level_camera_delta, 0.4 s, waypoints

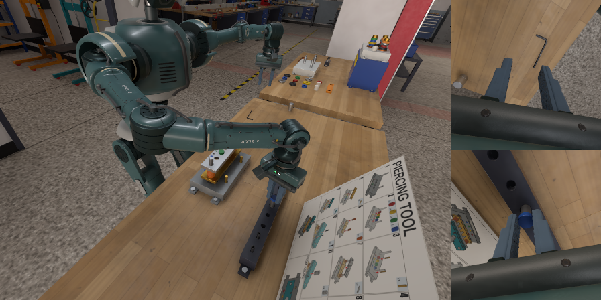R 170 473 413, 0 100 -1, -74 1 68, 18. L 204 349 981, 0 100 0, -97 0 23, 35. Base. Camera 549, 4 61 79, 100 -6 0

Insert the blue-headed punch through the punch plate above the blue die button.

R492433507500501500491 L500500500 B500500500
